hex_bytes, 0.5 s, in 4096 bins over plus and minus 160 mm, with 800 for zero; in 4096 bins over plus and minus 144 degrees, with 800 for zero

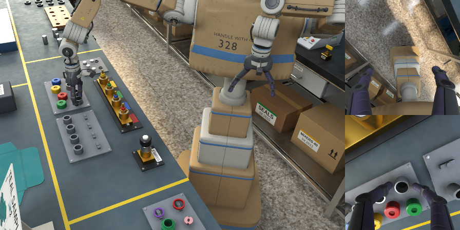R -368 806 1095, 0 100 0, -3 0 -100, 43, tips 0 -30 146, 0 30 147. L 305 635 940, 0 100 0, -99 0 15, 126, tips 0 75 146, 0 -74 147. Base. Camera 828, 2 63 78, 100 -4 0

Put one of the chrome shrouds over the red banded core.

7FD7F7800800800800BD980084D7FF8007BF800800800800800800800000800800800800800800800800800
